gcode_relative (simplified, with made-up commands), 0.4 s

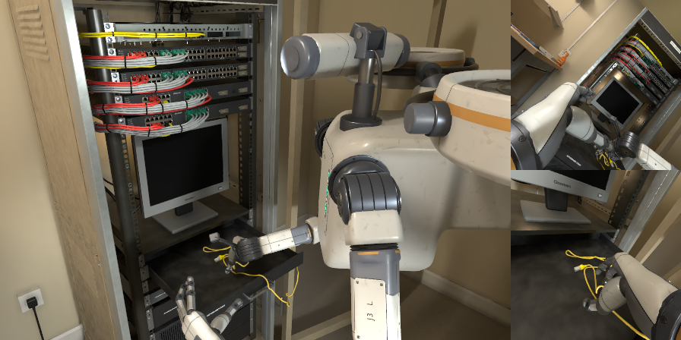R 345 -270 46, 36 -22 -91, -9 -98 20, 36, tips 15 12 124, 15 82 125, 6 44 74, -10 40 66, -21 39 60. L 336 75 216, -12 -99 10, -93 7 -37, 96, tips 15 12 123, 21 -106 124, 4 -106 125, -13 -107 122, -28 -104 102. Camera 209 699 765, 5 -93 -38, -100 -6 0

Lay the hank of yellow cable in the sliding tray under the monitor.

T1 G91 G1 X-14.5 Y1.1 Z15.1 A-0.5 B-0.8 C2.0 S36.9
